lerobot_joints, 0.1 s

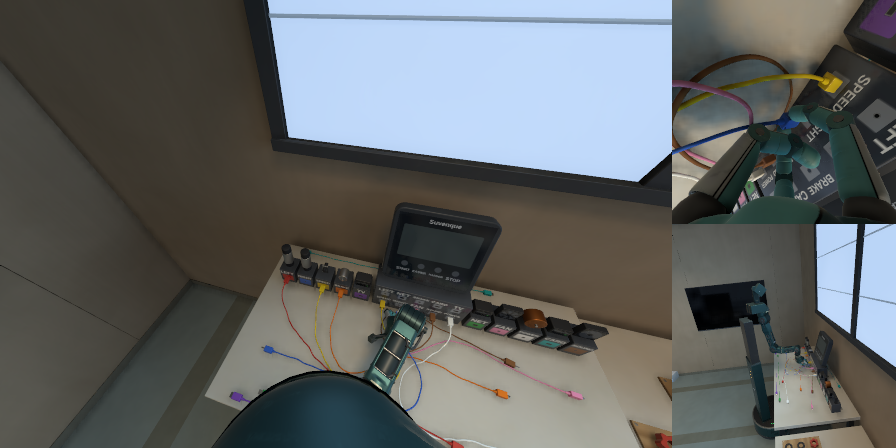R joints 45 5 95 0 -100 -20, 397 -277 38, 58 -28 -76, 69 -32 65, 25, tips 0 30 106, 14 8 150, -15 8 151. Torso joints 830. Base. Head -8 45. Camera 110 -12 848, 70 -10 -71, -14 -99 0
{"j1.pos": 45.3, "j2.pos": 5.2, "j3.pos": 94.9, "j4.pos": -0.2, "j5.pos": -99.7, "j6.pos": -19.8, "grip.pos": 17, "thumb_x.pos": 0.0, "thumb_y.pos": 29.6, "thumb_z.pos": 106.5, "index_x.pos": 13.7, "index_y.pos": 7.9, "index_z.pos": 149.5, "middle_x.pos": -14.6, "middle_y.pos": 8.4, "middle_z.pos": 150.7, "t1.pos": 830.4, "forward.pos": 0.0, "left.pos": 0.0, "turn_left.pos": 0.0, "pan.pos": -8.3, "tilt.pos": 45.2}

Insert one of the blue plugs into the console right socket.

{"j1.pos": 43.6, "j2.pos": 7.2, "j3.pos": 92.3, "j4.pos": -1.0, "j5.pos": -98.5, "j6.pos": -17.9, "grip.pos": 7, "thumb_x.pos": 0.0, "thumb_y.pos": 29.4, "thumb_z.pos": 106.0, "index_x.pos": -5.6, "index_y.pos": -3.7, "index_z.pos": 136.7, "middle_x.pos": 6.3, "middle_y.pos": -3.5, "middle_z.pos": 137.3, "t1.pos": 830.4, "forward.pos": 0.2, "left.pos": 0.0, "turn_left.pos": 0.0, "pan.pos": -8.3, "tilt.pos": 45.2}
